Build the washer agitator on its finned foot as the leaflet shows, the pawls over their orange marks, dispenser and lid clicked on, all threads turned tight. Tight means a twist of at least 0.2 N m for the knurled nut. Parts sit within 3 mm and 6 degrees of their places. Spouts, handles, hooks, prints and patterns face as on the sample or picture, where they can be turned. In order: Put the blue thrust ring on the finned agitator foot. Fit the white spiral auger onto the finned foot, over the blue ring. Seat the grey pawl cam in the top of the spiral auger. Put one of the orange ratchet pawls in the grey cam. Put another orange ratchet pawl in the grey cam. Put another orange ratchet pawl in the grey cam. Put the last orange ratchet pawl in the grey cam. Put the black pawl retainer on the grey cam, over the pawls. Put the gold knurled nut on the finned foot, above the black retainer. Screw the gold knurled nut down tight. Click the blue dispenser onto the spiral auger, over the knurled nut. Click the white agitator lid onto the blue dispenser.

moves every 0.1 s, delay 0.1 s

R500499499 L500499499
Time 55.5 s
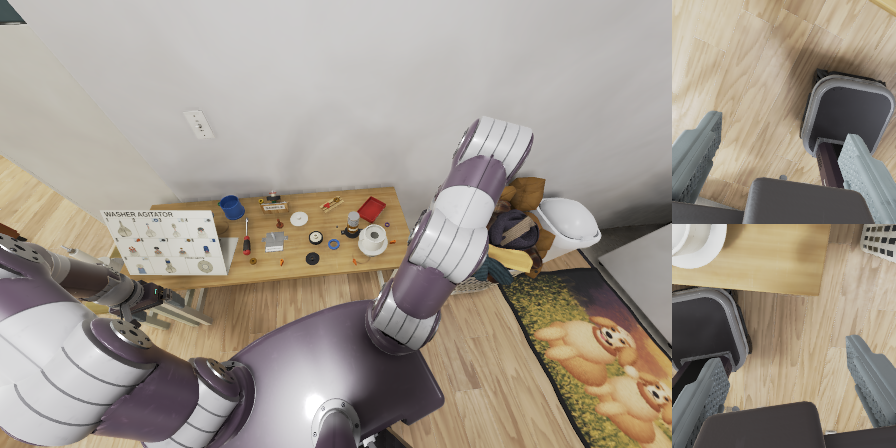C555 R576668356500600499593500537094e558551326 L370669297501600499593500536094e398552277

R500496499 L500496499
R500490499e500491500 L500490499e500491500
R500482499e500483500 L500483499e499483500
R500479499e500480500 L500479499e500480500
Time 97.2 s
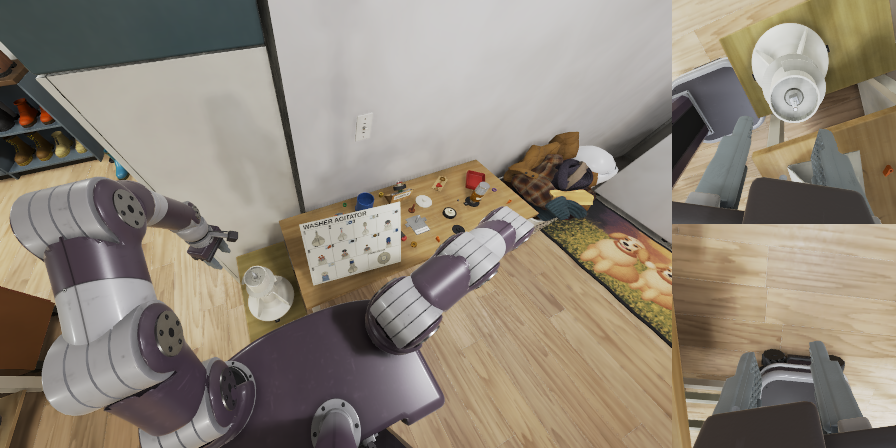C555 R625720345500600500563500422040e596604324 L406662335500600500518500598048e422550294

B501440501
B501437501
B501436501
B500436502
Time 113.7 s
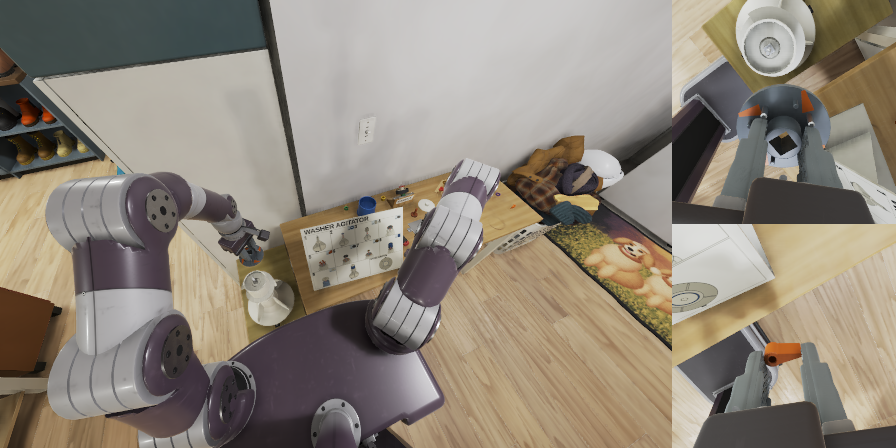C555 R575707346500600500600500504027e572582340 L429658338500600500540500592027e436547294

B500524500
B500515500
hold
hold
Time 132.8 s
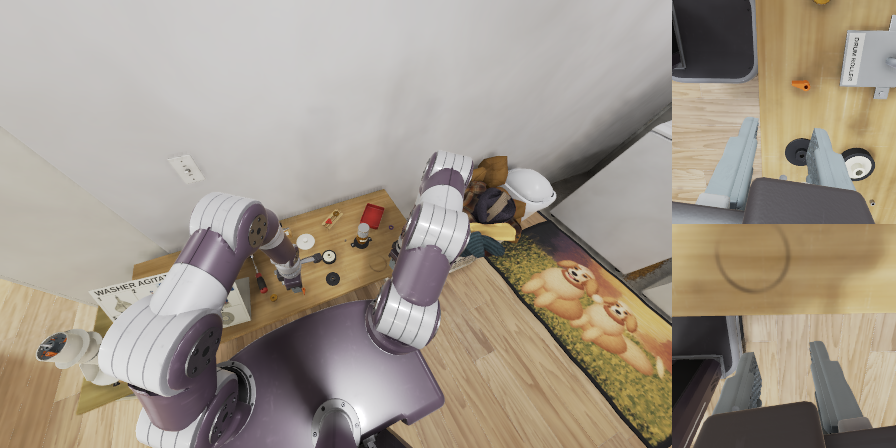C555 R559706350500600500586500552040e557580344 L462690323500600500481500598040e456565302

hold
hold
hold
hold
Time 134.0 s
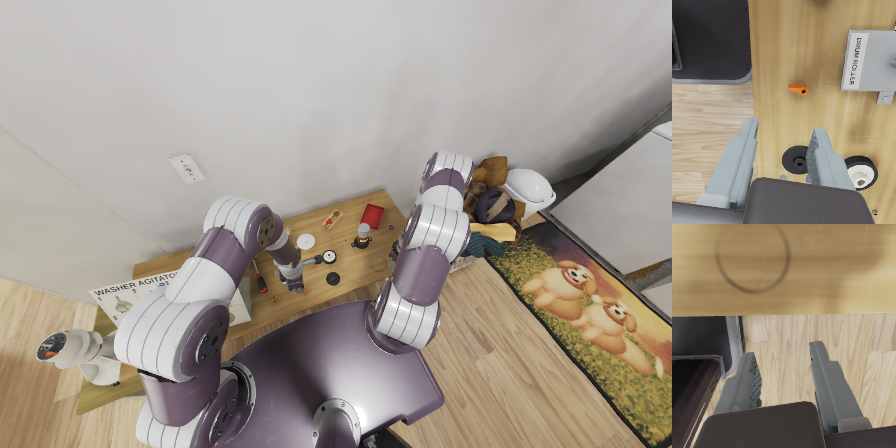C555 R560706350500600500586500552040e558580345 L463700326500600499481501598040e458575308

L499539509
L499538507
L500534505
L500525504
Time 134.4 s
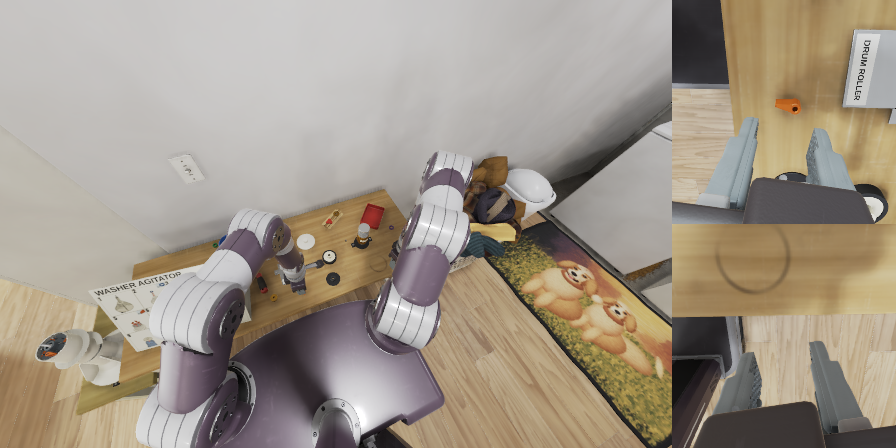C555 R560706350500600500586500552040e558580344 L463717329500600499481501598040e459591313

L500516502
L499508500
L499502499
hold
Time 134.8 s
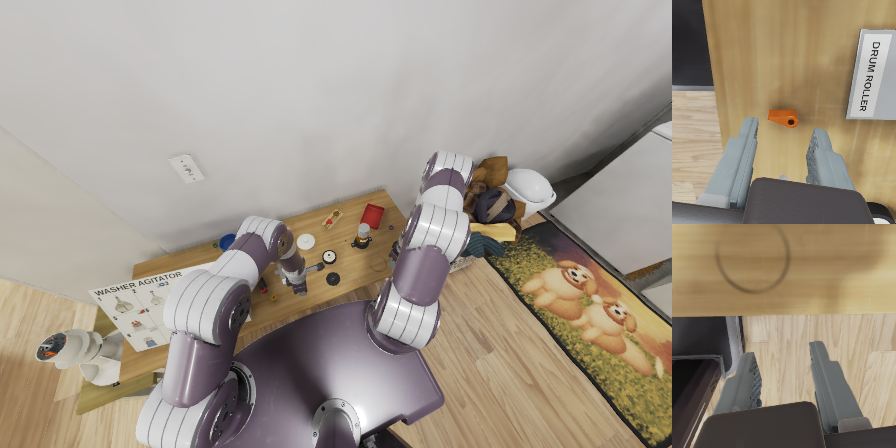C555 R560706350500600500586500552040e558580345 L463722330500600500481500598040e459596314

L500499499
L500500499
L498505498500501500500
L496511498
L496515499501501500500
L498517499
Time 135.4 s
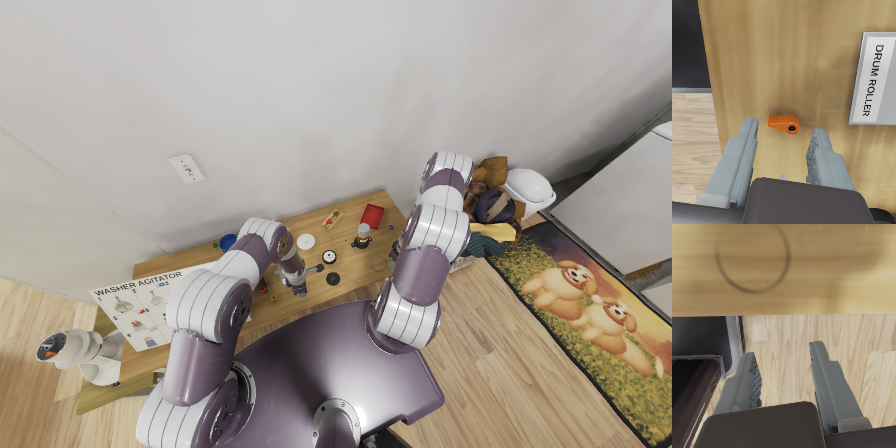C555 R560706350500600500586500552040e558580345 L462725330500600500482500598040e458601315

L499514498
L499508498
L499503499
L500501499
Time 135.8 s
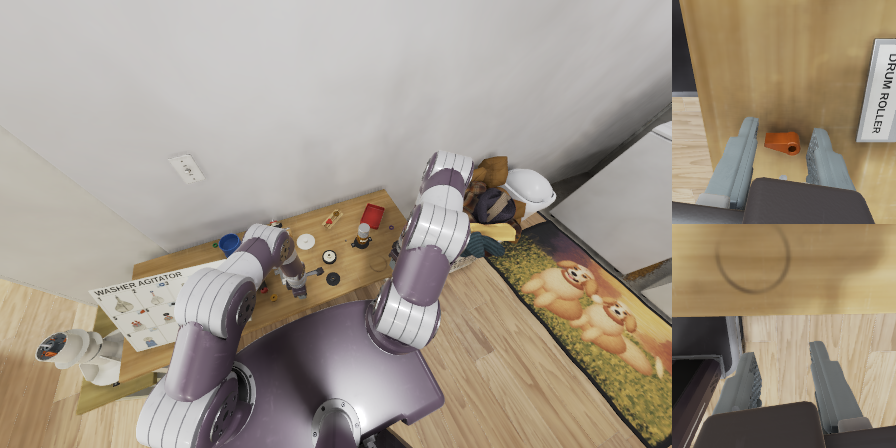C555 R560706350500600500586500552040e558580344 L462731329500600500482500598040e458605315

hold
hold
L499499499500500500482
hold
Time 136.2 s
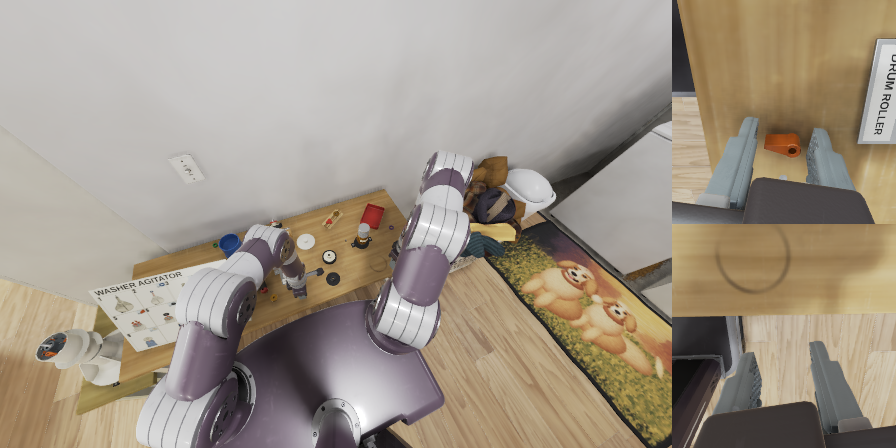C555 R560706350500600500586500552040e558580344 L462731329500600500482500598038e458605315

hold
hold
L500499499500500500493
L500499499500500500504
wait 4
R503501506 L499493499
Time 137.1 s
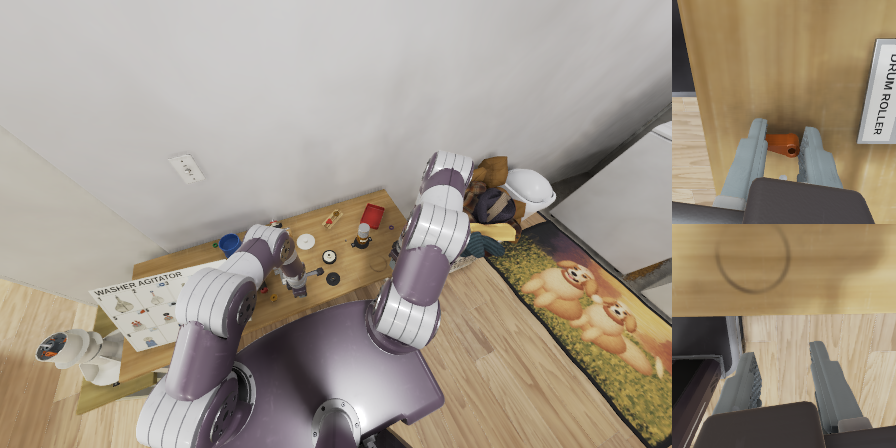C555 R560706350500600500586500552040e558580344 L462731330500600500482500598028e458605315

R506503514 L499486498
R510506523 L497476496500501500500
R514508531 L494466495500502500500
R517509537 L490459491500503500500
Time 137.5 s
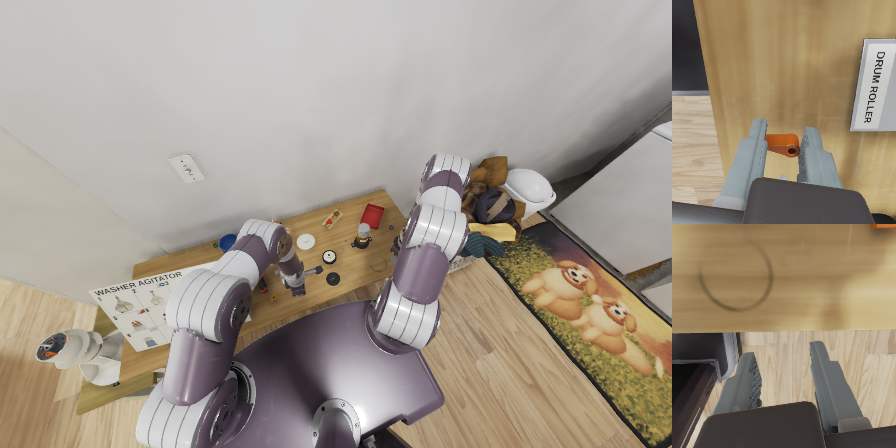C555 R565709360500600500586500552040e559584347 L461721329500600501484499599028e457595314

R517509540 L487456487499504500500
R517509541 L485454485499505500500
R517510540 L484455485499505501500
R516511537 L485457486499505501500
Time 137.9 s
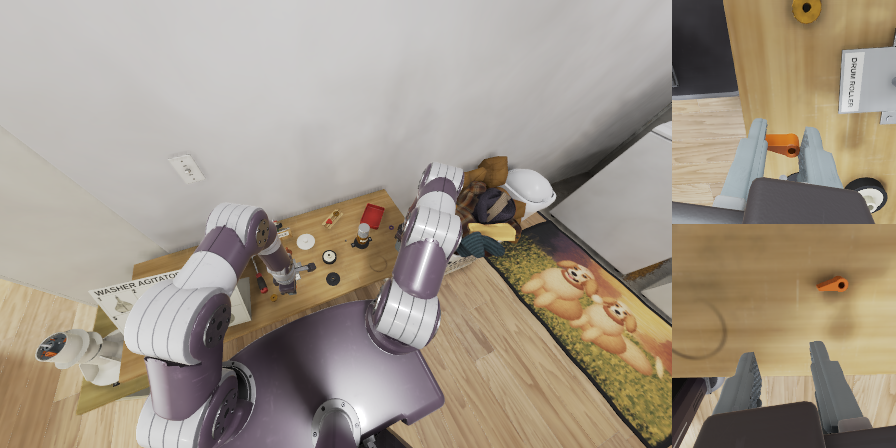C555 R573714378500600499586501552040e561595350 L455701323500600501491499600028e452575308

R514512532 L486460487499504500500
R510513522 L489469489499503500500
R505512511 L493480492
R502507504 L496490496500501500500
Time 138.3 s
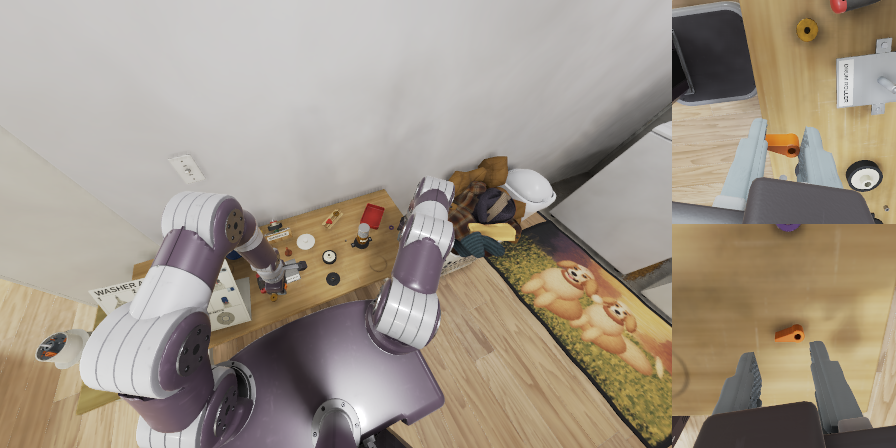C555 R578720389500600499586500552040e561607352 L450687319500600500495500600028e448562301

L498496498500501500500
hold
hold
R499504500
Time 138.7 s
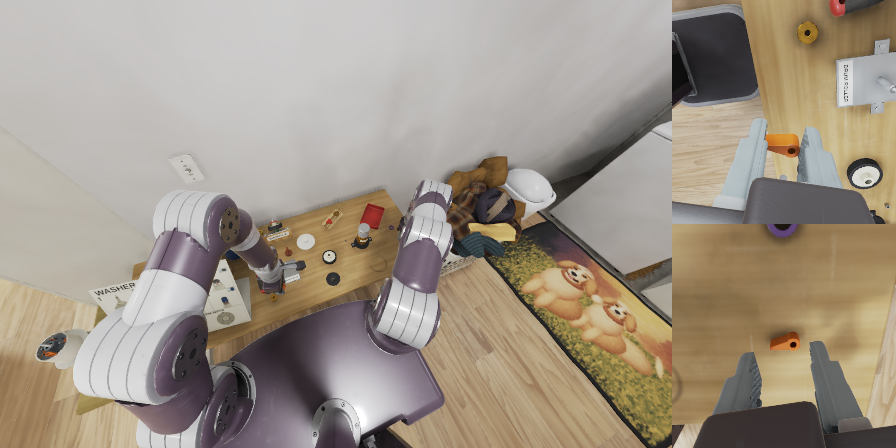C555 R578721389500600500586500552040e562607352 L450687319500600500496500600028e448562301

R498511501
R498515501500499500500
R499516500
R500513499
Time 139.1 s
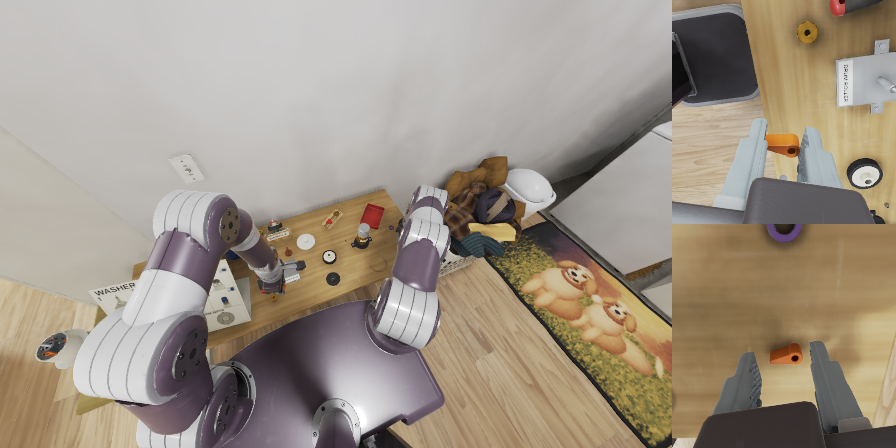C555 R578727390500600500585500552040e561615351 L450687319500600500496500600028e448562301

R500508499
R499503498
R499500498
hold
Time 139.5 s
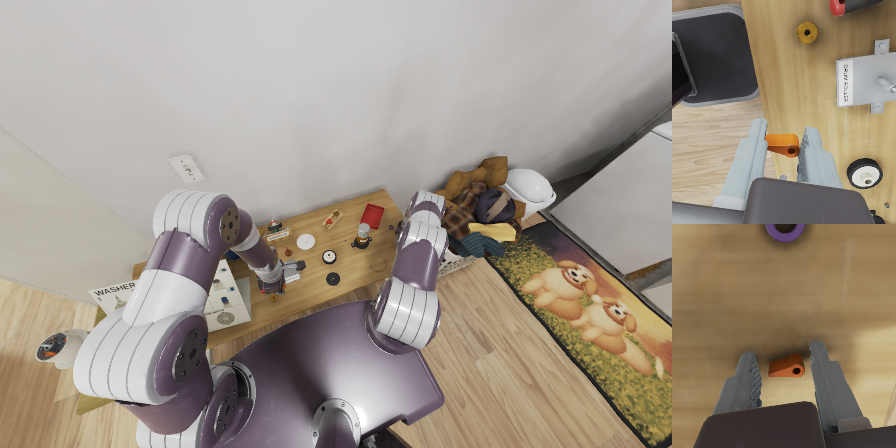C555 R578730390500600500585500552040e561617351 L450687319500600500496500600028e448562301

R500499499500500500481
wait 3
R499499499500500500494
hold
hold
R499492499
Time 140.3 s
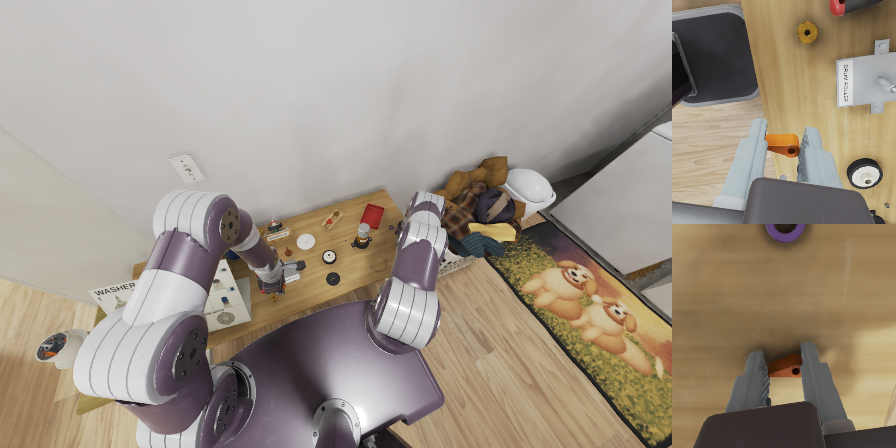C555 R578730390500600500585500552027e561618351 L450687319500600500496500600028e448562301

R498485498
R493478495500501500500
R486474491500503500500
R475473486500505500500
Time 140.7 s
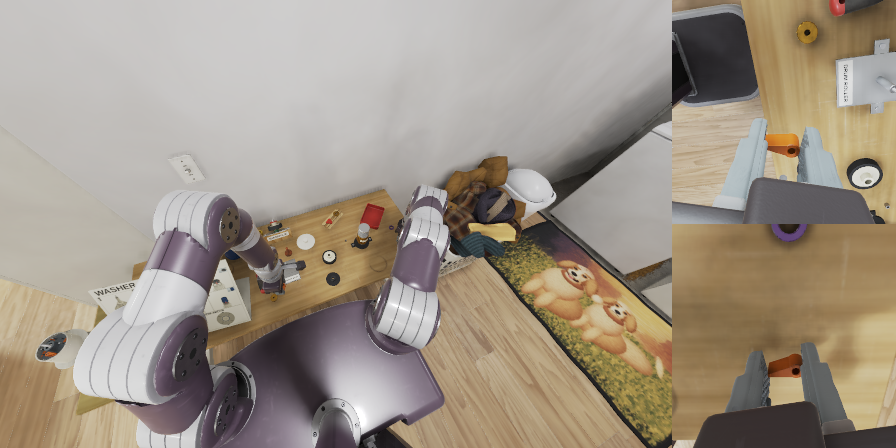C555 R575723389500600500586500551027e559607352 L450687319500600500496500600028e447562300

R465474482499506500500
R461474479499506500500
R460474478499506501500
R460475478499507501500
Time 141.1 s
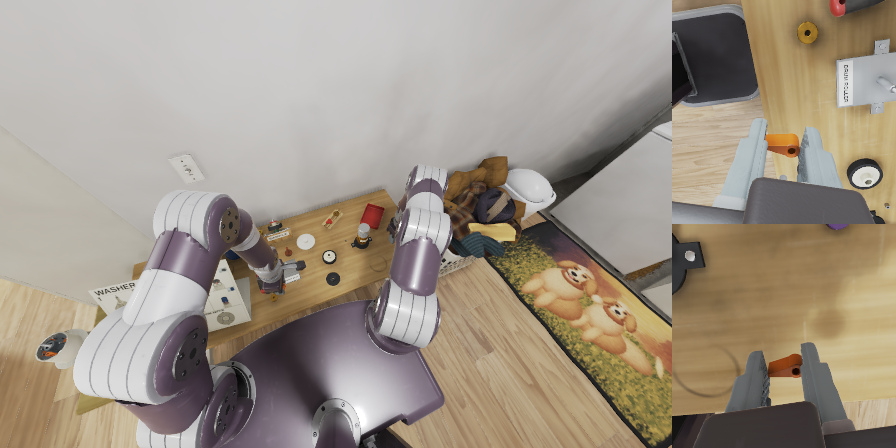C555 R561712381501600500590499543027e550590352 L450687319500600500496500600028e448562301

R460475478500507501500
R460475478500507501500
R460475478499507501500
R459475478499507500500
